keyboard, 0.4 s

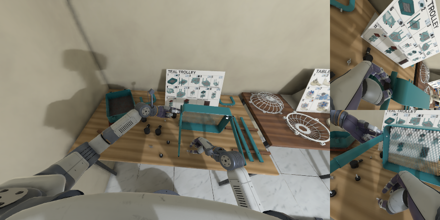R 156 629 248, -55 84 2, 2 -1 100, 7, tips 15 31 125, 15 62 125, 6 44 74, -10 40 66, -22 39 60. L 79 521 437, 98 12 -12, 0 -70 -71, 14, tips 16 -30 124, 24 -59 125, 7 -59 126, -10 -43 56, -22 -42 51. Base. Head 5 49. Camera 679, 0 76 65, 100 0 0

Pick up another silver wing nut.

R> f22 s1 x1 L> x14
